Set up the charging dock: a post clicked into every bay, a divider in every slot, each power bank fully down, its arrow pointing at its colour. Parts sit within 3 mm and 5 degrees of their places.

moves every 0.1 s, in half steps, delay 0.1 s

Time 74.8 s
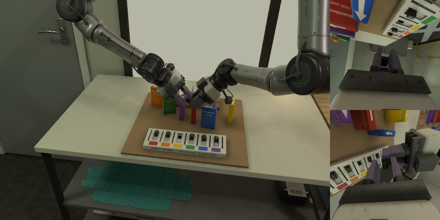C533 R520634473570571500571430501030e424556496 L524639473429571500500500400019e591576405

hold
R500500500500500500470
hold
hold
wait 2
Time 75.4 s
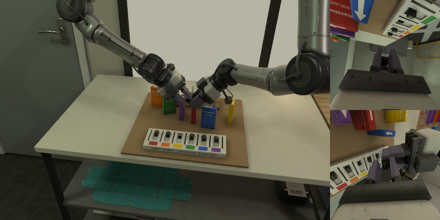C533 R521634473570571500571430501020e424556496 L524639473429571500500500400019e591576405

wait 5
L500500500500500500513
hold
hold
hold
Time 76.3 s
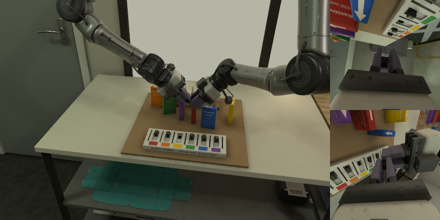C533 R521634473570571500571430501011e424556496 L524639473429571500500500400019e591576405

hold
hold
R494496501 L504496499
R486488499502500502500 L513486498
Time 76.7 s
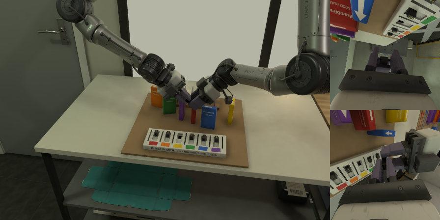C533 R521634473570571500571430501011e424556496 L524639473429571500500500400032e591576405

R479488494502502511500 L525482509505496497486
R478498485502504521500 L536482526510488492500
R483516482503506533500 L545490548520476482500
R489534473505508544500 L546500566530464473500
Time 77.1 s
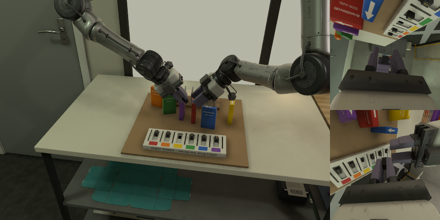C533 R517632471565576500576435499011e422555499 L528636474431572500504503400032e595576405

R491548465505510554500 L543510578535454468500
R491554464506514562500 L542516584535448466500
R494554470504514562500 L542518584531446466500e522526592
R495552474503512558500 L540518584529444465500
